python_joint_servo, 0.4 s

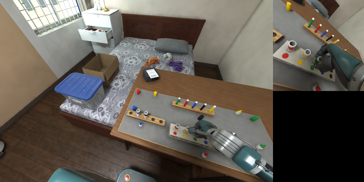R joints 21 72 -50 130 23 -64 68, 423 -238 860, 0 -1 -100, 100 -7 0, 17, tips 15 31 124, 24 63 125, 6 63 125, -10 43 56, -22 42 51. Torso joints 727. Base. Camera 126 19 1446, 63 20 -75, 31 -95 0
arm.servo_j([0.363, 1.250, -0.876, 2.263, 0.410, -1.110, 1.192])
arm.gripper.move(0.017)
arm.move_thumb(0.015, 0.031, 0.124)
arm.move_index(0.024, 0.063, 0.125)
arm.move_middle(0.006, 0.063, 0.125)
arm.move_ring(-0.010, 0.043, 0.056)
arm.move_little(-0.022, 0.042, 0.051)
torso.move(0.727)
base.move(0.000, 0.000, 0.000)

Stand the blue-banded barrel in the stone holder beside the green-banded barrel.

arm.servo_j([0.487, 1.227, -0.815, 2.366, 0.564, -1.280, 1.129])
arm.gripper.move(0.031)
arm.move_thumb(0.015, 0.024, 0.124)
arm.move_index(0.024, 0.069, 0.125)
arm.move_middle(0.006, 0.070, 0.125)
arm.move_ring(-0.010, 0.041, 0.062)
arm.move_little(-0.021, 0.040, 0.056)
